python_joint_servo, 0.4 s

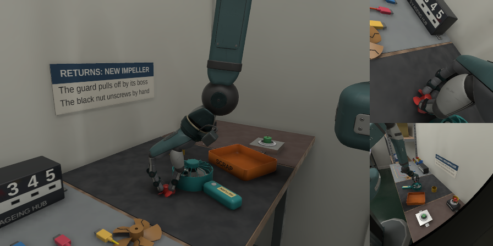R joints -30 46 128 -31 0, 446 243 825, 0 0 -100, 86 50 0, 9, tips 15 35 124, 21 58 125, 4 59 125. Torso joints 691. Camera 63 601 1111, 65 -71 -25, -74 -68 1
arm.servo_j([-0.529, 0.805, 2.238, -0.544, 0.003])
arm.gripper.move(0.009)
arm.move_thumb(0.015, 0.035, 0.124)
arm.move_index(0.021, 0.058, 0.125)
arm.move_middle(0.004, 0.059, 0.125)
torso.move(0.691)

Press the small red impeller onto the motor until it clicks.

arm.servo_j([-0.528, 0.752, 2.255, -0.509, 0.002])
arm.gripper.move(0.000)
arm.move_thumb(0.015, 0.041, 0.123)
arm.move_index(0.021, 0.055, 0.124)
arm.move_middle(0.004, 0.056, 0.124)
